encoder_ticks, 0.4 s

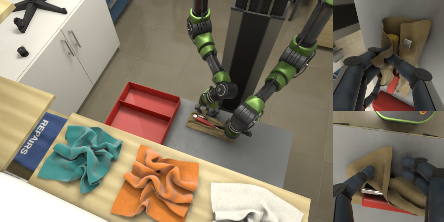R joints -40 -10 94 -36 -103 -65, 334 -91 25, 0 0 -100, -21 98 0, 44, tips 0 -31 146, 12 30 147, -12 30 147. L joints -22 0 92 6 -75 -158, 397 33 65, -45 -18 -87, 89 -9 -44, 0, tips 0 5 147, 12 -5 147, -12 -4 148. Torso joints 751. Base. Camera 951 33 1183, -42 -24 -88, -38 92 -8
1593,1938,3122,1640,872,1312,44,0,-31,146,12,30,147,-12,30,147,1803,2047,3094,2117,1191,254,0,0,5,147,12,-5,147,-12,-4,148,751,0,0,2048

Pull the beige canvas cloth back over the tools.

1593,1942,3102,1642,886,1321,44,0,-31,146,12,30,146,-12,30,147,1803,2047,3094,2118,1191,254,0,0,-7,141,12,3,143,-12,7,144,751,0,0,2048
